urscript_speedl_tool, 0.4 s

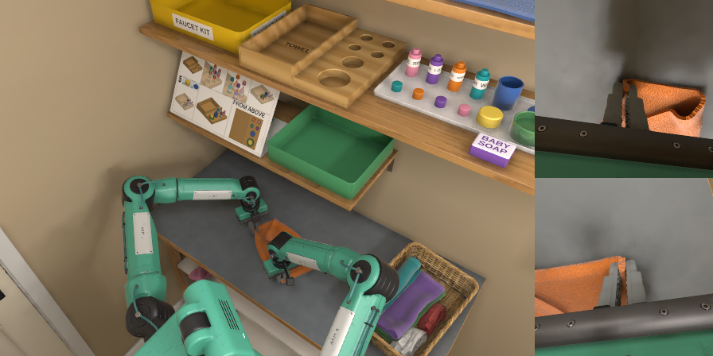R -2 1346 837, -4 100 8, -90 0 -44, 8. L -97 1346 1051, 4 100 -8, 90 0 43, 5. Base. Camera 1362, -3 71 70, 100 4 0

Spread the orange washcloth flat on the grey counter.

speedl(in_tool([0.026, 0.004, -0.077, 0.10, 0.02, -0.24]), a=5) # right
rq_move(242) # right
speedl(in_tool([-0.056, -0.074, -0.069, -0.17, 0.01, -0.21]), a=5) # left
rq_move(255) # left
set_base([0.000, 0.000, 0.000])
